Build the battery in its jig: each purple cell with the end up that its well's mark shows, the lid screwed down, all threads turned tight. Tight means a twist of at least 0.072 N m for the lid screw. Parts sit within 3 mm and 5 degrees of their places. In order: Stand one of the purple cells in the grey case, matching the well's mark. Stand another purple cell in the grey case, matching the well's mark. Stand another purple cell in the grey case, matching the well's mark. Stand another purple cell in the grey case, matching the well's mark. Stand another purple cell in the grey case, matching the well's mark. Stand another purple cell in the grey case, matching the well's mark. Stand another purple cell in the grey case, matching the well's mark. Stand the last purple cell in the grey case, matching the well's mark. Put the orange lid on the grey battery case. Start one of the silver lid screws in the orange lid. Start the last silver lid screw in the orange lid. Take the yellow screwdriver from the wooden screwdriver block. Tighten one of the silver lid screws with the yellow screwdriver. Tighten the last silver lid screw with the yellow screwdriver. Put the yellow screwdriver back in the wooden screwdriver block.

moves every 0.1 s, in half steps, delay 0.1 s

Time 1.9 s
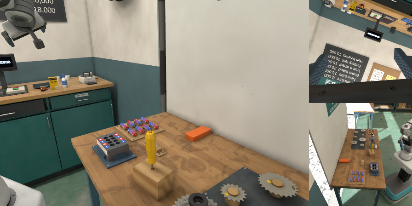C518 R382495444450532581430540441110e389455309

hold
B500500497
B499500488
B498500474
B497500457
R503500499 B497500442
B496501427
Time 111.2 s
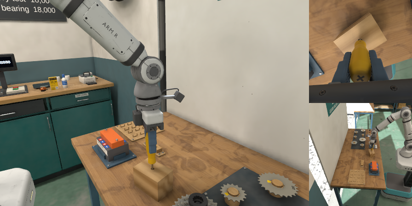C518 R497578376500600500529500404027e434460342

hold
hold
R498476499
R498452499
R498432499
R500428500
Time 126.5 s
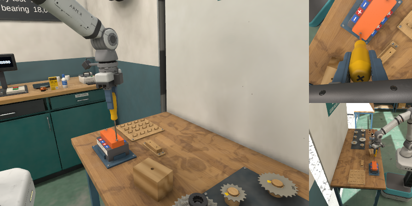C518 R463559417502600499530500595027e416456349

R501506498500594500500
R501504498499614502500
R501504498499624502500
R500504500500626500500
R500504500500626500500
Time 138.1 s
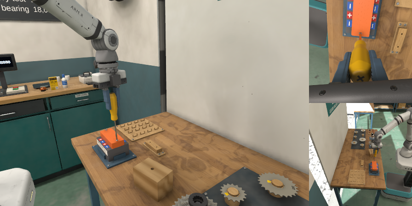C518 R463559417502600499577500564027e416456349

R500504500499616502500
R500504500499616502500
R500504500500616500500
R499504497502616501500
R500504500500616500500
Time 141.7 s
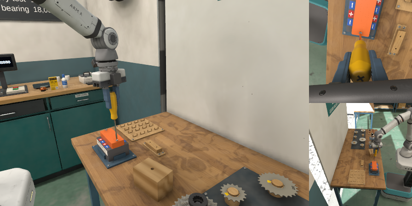C518 R463558417501600499557500582027e416456349

R500506500501452498500
R500512500500486500500
R500510500500528500500
R500506500500564500500
R500506500499594502500
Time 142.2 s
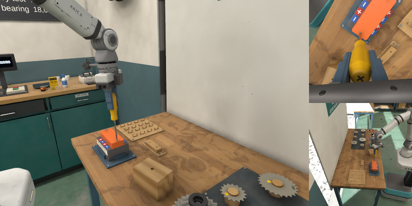C518 R463559417502600500530500595027e416456349

R500504500501612503500
R500504500502620501500
R500504500500622500500
R500504500499624502500
R500504500501624503500
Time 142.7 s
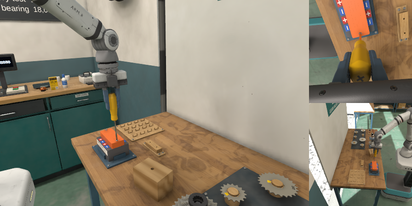C518 R463559417501600498594500533027e417456350

R501504498502624501500
R498504499502624501500
R500504500500624500500
R500504500499624502500
R500504500501624503500
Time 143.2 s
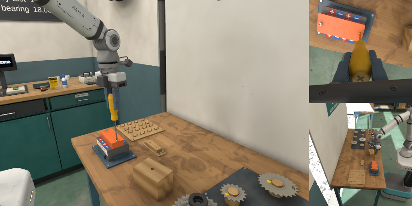C518 R463559417499600499574500433027e417457350

R498504499502622501500
R498504499500622500500
R500504500499624502500
R500504500499624502500
R500504500500624500500
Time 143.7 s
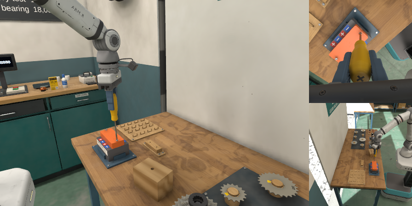C518 R463559417498600501467500406027e417456349

R498504499500624500500
R500504500500624500500
R500504500501622503500
R500504500499620502500
R500504500500608500500
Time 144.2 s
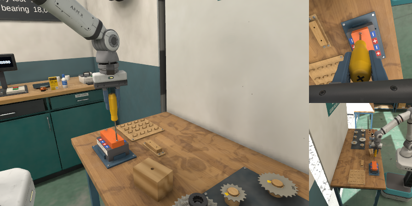C518 R463559417500600502404500473027e416456348

R498504499500588500500
R498504499500552500500
R500504500500522500500
hold
hold
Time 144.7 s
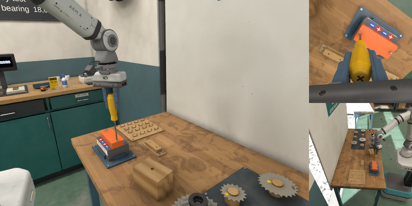C518 R463559417501600502405500532027e416456348

R500492500
R499478502500496500500
R497470505500474500500
R493474507498450499500
R491482513498424499500
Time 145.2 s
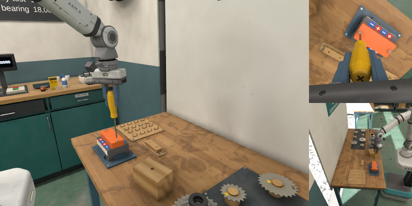C518 R462556417501600502404500526027e415456347

R489486517498404499500
R486488517499392497500
R488488519499388497500
R486490517497388498500
R487492520497388498500
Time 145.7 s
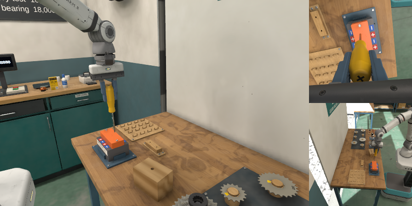C518 R460552421501600502415502447027e414456348

R486494522498388499500
R487496520498388499500
R488496519498388499500
R487496520498388499500
R484496521498388499500
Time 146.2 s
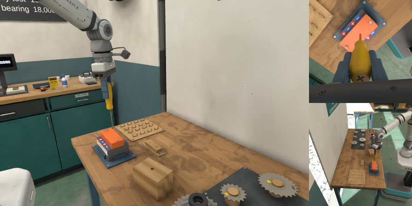C518 R457551426501600500497500400027e414456351

R485500519498388499500
R487500520498388499500
R487500520498388499500
R486500522498388499500
R487502520498388499500
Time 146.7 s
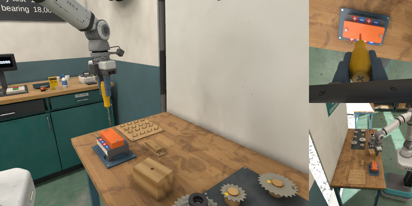C518 R453551432501600500582499443027e414457354

R487504520498388499500
R487504520498388499500
R485506519498388499500
R486508517498390499500
R488510519498398499500
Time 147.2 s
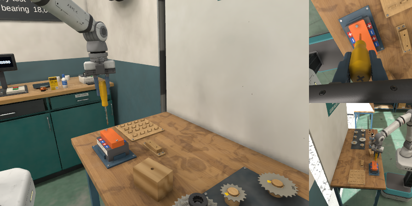C518 R450552437501600499593499537027e414459358

R490512515498410499500
R492516512498438499500
R496518507500464500500
R498512503500484500500
hold
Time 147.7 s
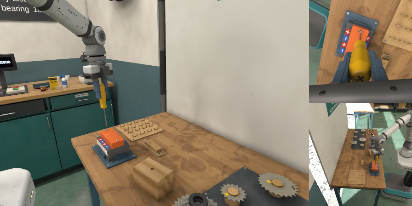C518 R447556440502600499551500586027e414460361

hold
R498502499500500500500
R497506501500498500500
R497510501
R500512500500498500500
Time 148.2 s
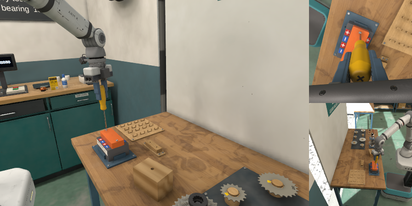C518 R447557440502600499548500588027e414460362

R501512498
R501508498500504500500
R500506500500532500500
R500506500499562502500
R500506500499592502500
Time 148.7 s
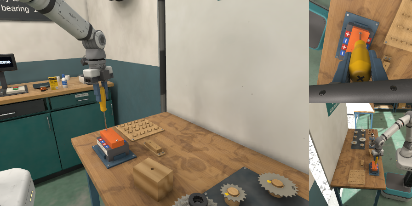C518 R447559440502600499559500581027e415461362

R500506500500612500500
R500506500500622500500
R501506498499624502500
R501506498501624503500
R501506498500624500500
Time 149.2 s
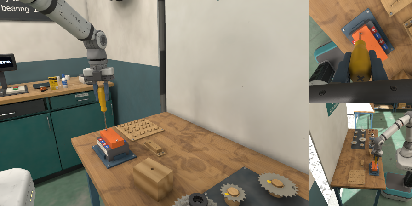C518 R447559440500600498600500496027e415461363

R498506499500624500500
R500504500499624502500
R500504500501624503500
R500506500499624502500
R498506499500624500500
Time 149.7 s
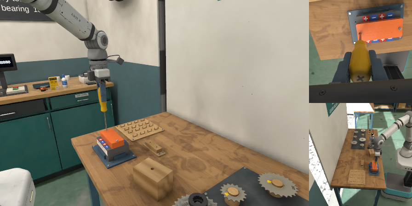C518 R447559440498600499543500410027e415461363

R500506500499624502500
R500506500501624503500
R500506500501624503500
R498506499500624500500
R498506499500624500500
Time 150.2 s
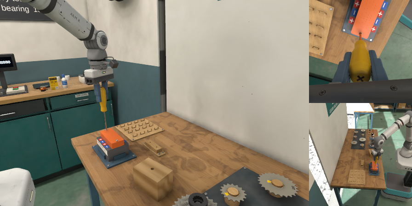C518 R447559440498600501441500419027e415460362

R500506500499622502500
R500504500501620503500
R500506500499608502500
R500506500500588500500
R500506500500552500500
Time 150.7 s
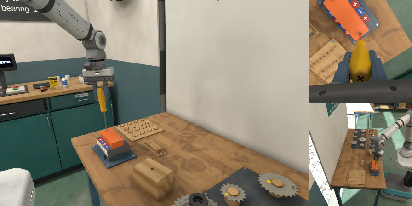C518 R447559440500600502400500506027e415460361

hold
hold
hold
R500498500
R500492500500496500500
R500490500500470500500
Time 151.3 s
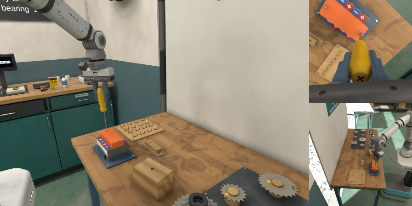C518 R447559440501600502402500520027e415460361

R500492500500438500500
R500498500500406500500
R500500500500388500500
R501500498501378498500
R501498498501376498500
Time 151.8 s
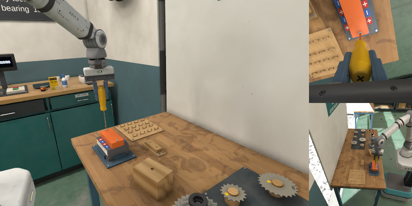C518 R447558440499600502412500453027e415460361

R501500498498376499500
R500500500498378499500
R500500500498378499500
R500498500500376500500
R500498500500376500500
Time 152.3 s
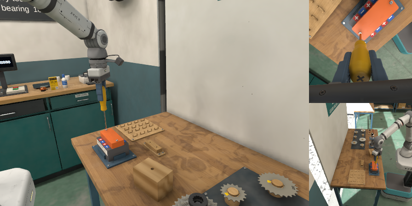C518 R447558440498600500501500400027e415460362

R500500500500376500500
R500500500501376498500
R500498500501376498500
R500498500501378498500
R500498500498378499500
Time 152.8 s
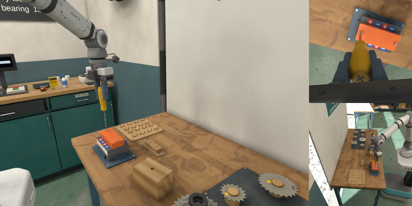C518 R447558440499600498589500454027e415461362

R500500500498376499500
R500500500500376500500
R500500500501376498500
R500498500501376498500
R497498501499376497500
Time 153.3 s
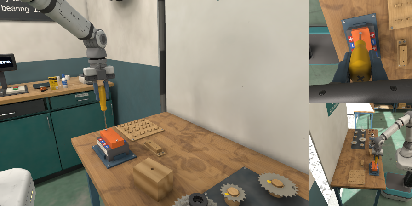C518 R447558440501600498582500557027e415461362

R499500502500380500500
R500500500500394500500
R501500498500414500500
R500506500501448498500
R498512499500484500500
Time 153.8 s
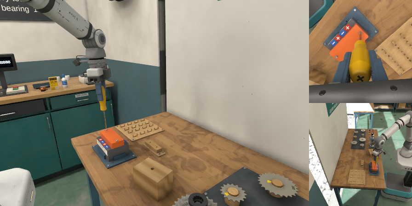C518 R447558440502600500506500600027e414460362

R500512500500528500500
R500506500500564500500
R500506500500594500500
R500504500499614502500
R501504498501624503500
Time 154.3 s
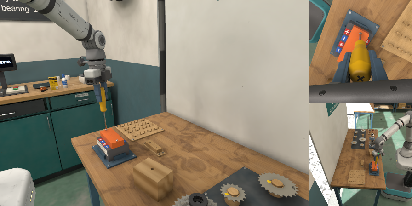C518 R447559440502600499548500588027e415461362

R501504498501626503500
R500504500500626500500
R500504500499626502500
R500504500499624502500
R501504498499624502500
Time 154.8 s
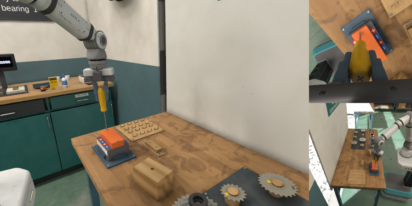C518 R447559440500600498600500499027e415461363

R500504500500626500500
R500504500500626500500
R500504500499626502500
R500504500501626503500
R500504500502626501500
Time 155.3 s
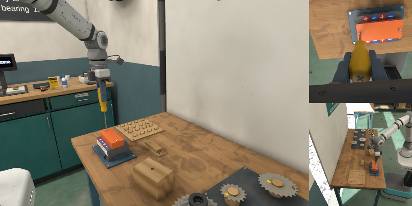C518 R447559440498600499546500411027e416461363

R498504499500626500500
R500504500499626502500
R500504500501626503500
R500504500502626501500
R498504499500626500500
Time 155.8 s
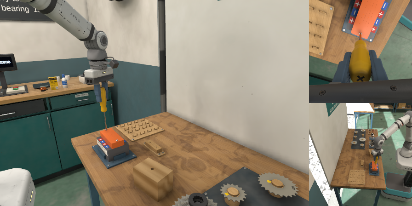C518 R447559440498600501442500418027e415461362

R500504500499624502500
R500504500501622503500
R500504500501608503500
R500504500500588500500
R500504500500554500500
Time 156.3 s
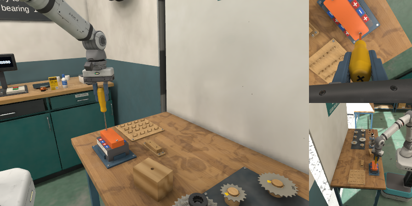C518 R447559440500600502400500505027e415460361

R500504500
hold
hold
R500498500
R500492500500496500500
R500490500500470500500
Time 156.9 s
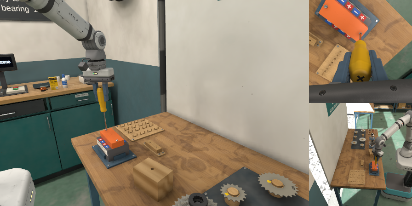C518 R447559440501600502402500520027e414460361

R500492500500438500500
R500498500500406500500
R500500500500388500500
R501500498501380498500
R501498498501378498500
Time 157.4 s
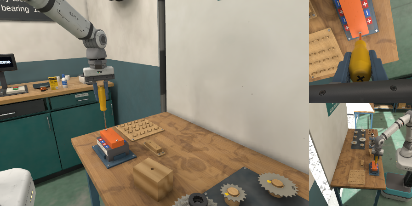C518 R447558440499600502412500452027e415460361

R500498500498376499500
R500500500498376499500
R500502500498376499500
R501500498500376500500
R500498500500376500500
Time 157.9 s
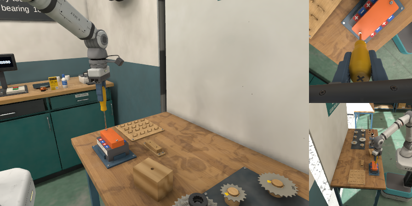C518 R447558440498600500501500400027e415460362

R500498500501378498500
R500498500501378498500
R500498500500376500500
R500500500498376499500
R500500500499376497500
